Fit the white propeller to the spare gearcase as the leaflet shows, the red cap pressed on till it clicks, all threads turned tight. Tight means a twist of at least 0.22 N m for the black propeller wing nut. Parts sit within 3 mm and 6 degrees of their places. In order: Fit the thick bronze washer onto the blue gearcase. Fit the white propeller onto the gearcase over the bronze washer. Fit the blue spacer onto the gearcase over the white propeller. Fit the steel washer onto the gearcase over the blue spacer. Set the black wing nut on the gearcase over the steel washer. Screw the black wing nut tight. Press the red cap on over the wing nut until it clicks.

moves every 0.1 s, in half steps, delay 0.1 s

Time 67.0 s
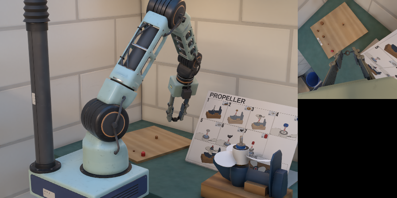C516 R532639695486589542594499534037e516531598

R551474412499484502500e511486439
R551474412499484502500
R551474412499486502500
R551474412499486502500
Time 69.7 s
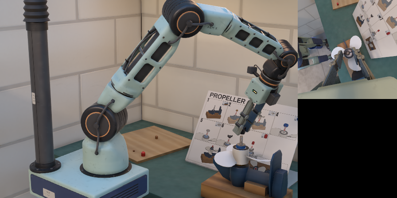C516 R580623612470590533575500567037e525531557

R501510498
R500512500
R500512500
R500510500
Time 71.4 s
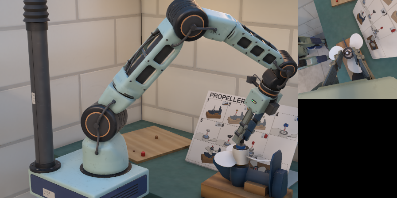C516 R580631612470590533574501567038e528533557

hold
R500500500498486496500
R500500500491460488500
R500498504487444483500
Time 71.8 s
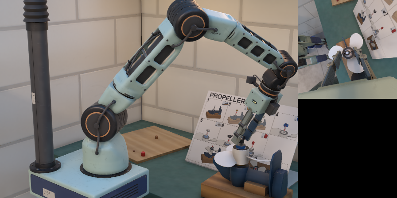C516 R580631612470590531571500570048e528533557

R497498505486438480500
R499498502489438479500
R497498501493440477500
R497500501496438476500
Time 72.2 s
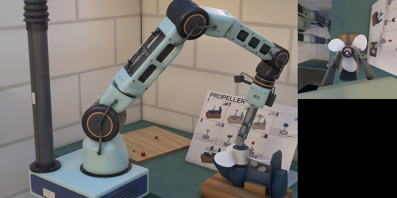C516 R580631612475596509534500594048e528532563

R497502501498438476500
R499502502501440475500
R498502499503440476500
R497500498503454483500
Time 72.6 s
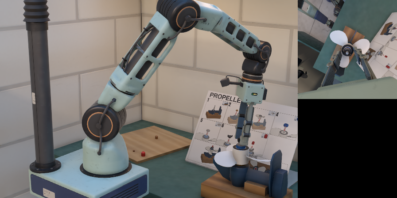C516 R580631613492600499487500599048e521527564

R497500501502478492500
hold
hold
hold
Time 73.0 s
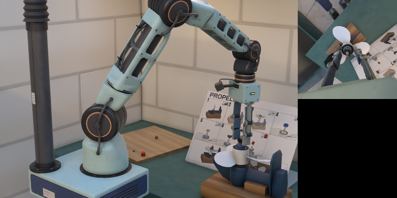C516 R579631613500600500466500594048e517525563

hold
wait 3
R501500498500502500461
hold
hold
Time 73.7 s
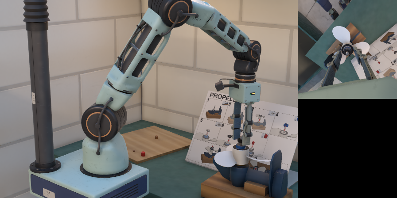C516 R579631612500600500467500594046e517525563

hold
hold
hold
hold
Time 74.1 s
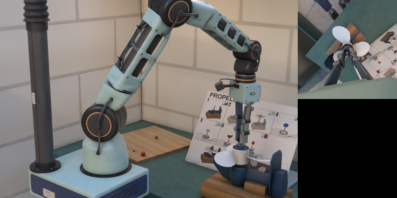C516 R579631613500600500467500594017e517525563

hold
R500500500500546500500
R500500500500592500500
R500500500498608499500
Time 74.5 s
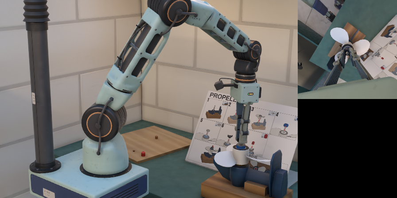C516 R579632613500600500490500600017e516525564

R500500500498610499500e490496517
R501500498498610499500
R501500498498610499500
R501500498497610501500
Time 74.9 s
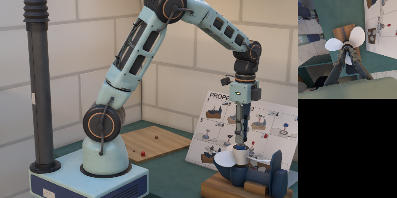C516 R579632613500600501567500574017e514523568

R501500498497610501500
R501500498497610501500
R501500498498610499500
R501500498498610499500
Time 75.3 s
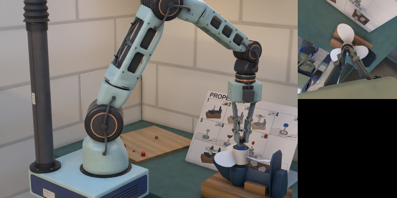C516 R579632613500600500600500500017e512522573

R501498498497610501500
R501498498497610501500
R501498498498610499500
R501498498498608499500
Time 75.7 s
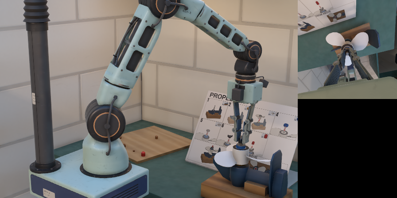C516 R579632613500600500566500425017e510522576

R500498500498608499500
R500498500498610499500e495498509
R500498500498608499500
R500498500498610499500
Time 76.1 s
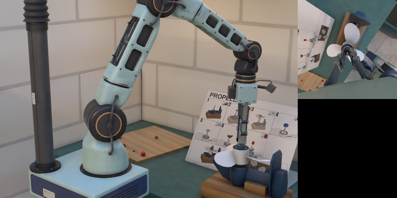C516 R579632613500600500489500401017e509522579

R500498500498610499500
R500498500498608499500
R500498500500610500500
R500498500500610500500
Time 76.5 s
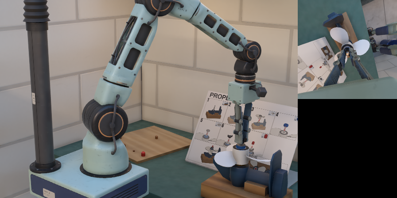C516 R579632612500600500419500441017e507521582

R500498500497610501500
R500498500497610501500
R500498500498610499500
R500498500500608500500
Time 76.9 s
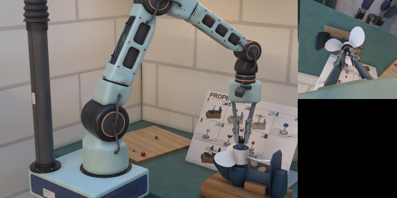C516 R579632612500600500402500521017e506522586

R500498500500604500500e498500508
R500498500498578499500
R502498501498548499500
R502498501498536499500
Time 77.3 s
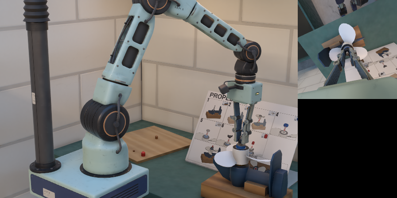C516 R579632612500600500436500577017e505522588

R503498499500534500500
R503498499500534500500
R501500498498534499500e488504528
R501498498498526499500e483506539
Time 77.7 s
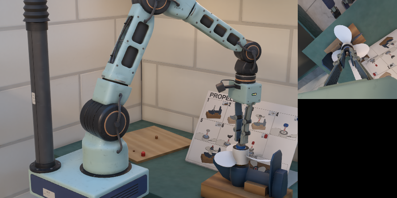C516 R579632612499600501459499591017e505522589

hold
hold
R503498499
hold
R503498499500500500531
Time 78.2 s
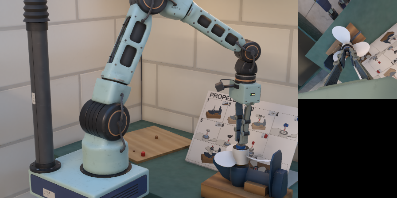C516 R579632613499600500467500594017e503523594

hold
hold
hold
hold
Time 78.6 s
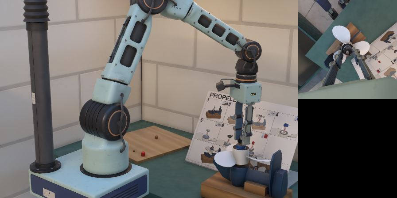C516 R579632612500600500467500594044e503523594

hold
R497500501500474500500
R497500501500430500500
R500500500501402498500
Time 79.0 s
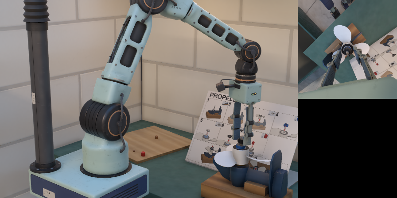C516 R579632613499600500452500588048e503523594

R501500498503392499500
R500500500502390501500
R500500500500390500500
R500500500500392500500
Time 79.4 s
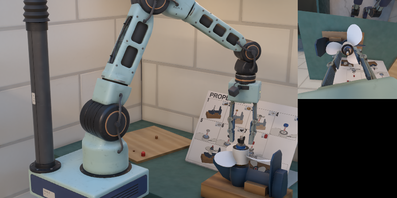C516 R579632612500600500403500525048e504522590

R500498500500390500500
R500498500502390501500
R500500500502390501500
R500500500502390501500
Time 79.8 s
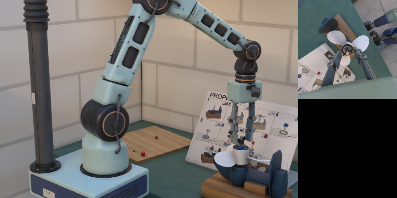C516 R579632612500600500417500445048e505522587

R500500500500390500500
R500500500500392500500
R500500500502392501500
R500500500502390501500
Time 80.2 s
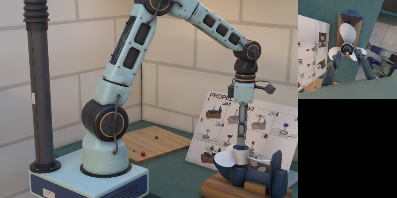C516 R579632612500600500485500401048e506522584

R500500500500390500500
R500500500500392500500
R500500500502392501500
R500500500502390501500
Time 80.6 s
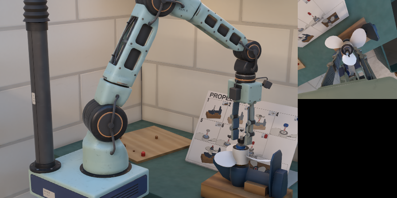C516 R579632613500600500564500423048e508522581

R500500500502390501500
R500500500500392500500
R500500500500390500500
R500500500502392501500
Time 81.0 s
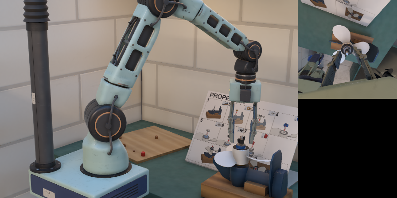C516 R579632612500600500600500496048e509522578

R500500500502392501500
R500500500503392499500
R500500500501392498500
R500500500500390500500
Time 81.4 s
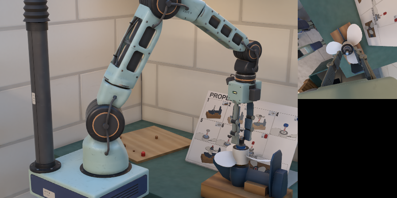C516 R579631612500600500570500571048e510522575

R500500500500390500500e512504477
R500500500502392501500
R498500499502390501500
R499500502502416501500
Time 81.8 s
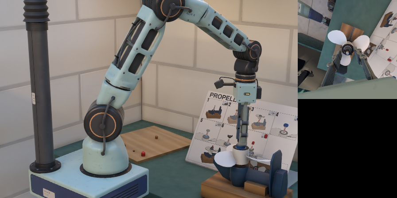C516 R579631612500600500494500600048e513523571

R500500500500460500500
hold
hold
R500500500500502500461
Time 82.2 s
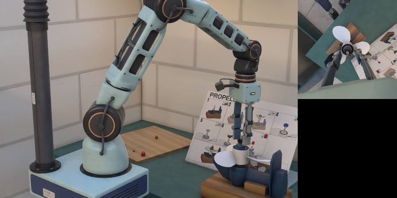C516 R579631612500600500466500594048e514523569

hold
hold
hold
hold
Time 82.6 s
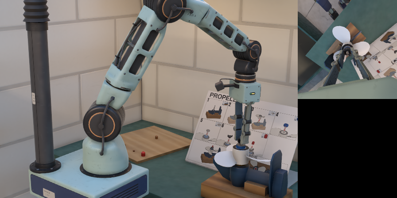C516 R579631612500600500467500594020e514523569

hold
hold
hold
R500500500500546500500
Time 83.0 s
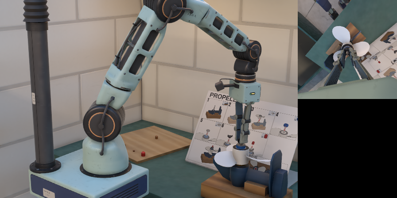C516 R579631613500600500467500594017e514523569

R500500500500592500500
R500500500498606499500
R500500500498608499500
R500500500498610499500
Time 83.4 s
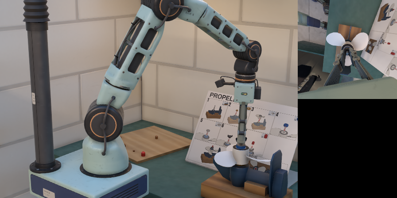C516 R579631613500600500531500595017e512522572

R500500500497610501500
R501500498499610502500
R501500498500610500500
R500500500498610499500
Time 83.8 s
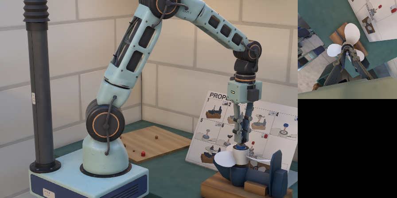C516 R579632613500600501591500540017e510522575

R500500500497610501500
R500500500497610501500
R501500498498608499500
R501500498500610500500
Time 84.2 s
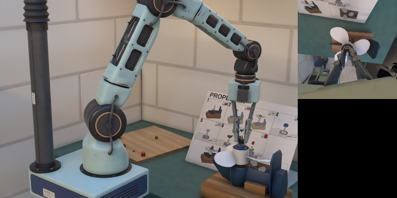C516 R579632613500600500591500459017e509522579

R501500498500610500500
R500500500498610499500
R500500500497610501500
R500500500499608502500
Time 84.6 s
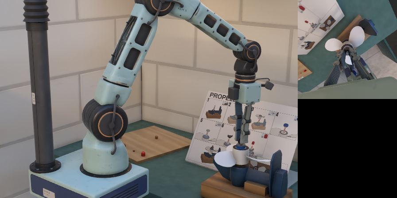C516 R579632613500600500530500405017e507521582

R501500498498608499500
R500500500498608499500
R500500500498610499500
R500500500498610499500
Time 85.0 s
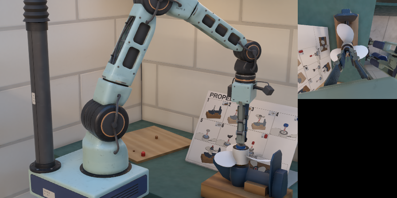C516 R579632613500600500449500414017e506522585

R501500498500610500500
R501500498500610500500e498502508
R500500500497610501500
R500500500497610501500
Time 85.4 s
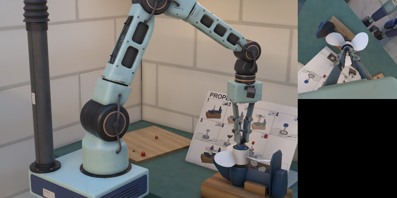C516 R579632613500600501402500480017e505522588

R500500500498610499500
R501498498498608499500
R501498498500608500500
R501498498498608499500
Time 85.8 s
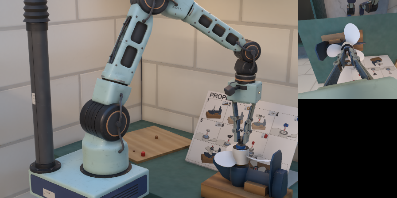C516 R579632613500600500419500559017e503522591

R500498500498602499500
R501498498500564500500
hold
R503498499498504499500
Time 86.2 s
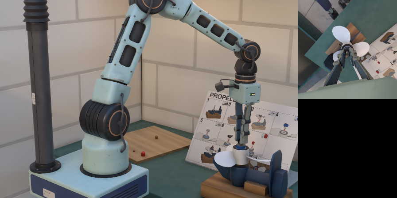C516 R579632613500600501466499594017e502523595

hold
R501498498500500500500
hold
hold
